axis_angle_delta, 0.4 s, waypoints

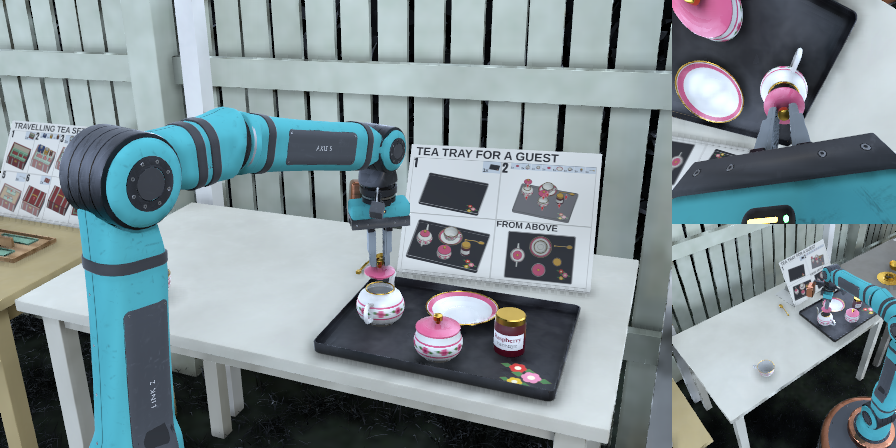R 632 127 138, 0 0 -100, -87 50 0, 15. Camera -222 -854 720, 57 74 -36, 78 -62 -4

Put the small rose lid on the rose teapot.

position: 0.0 0.2 -1.6; rotation: 0.21 -0.97 -0.15 0.1; gripper: 1.0
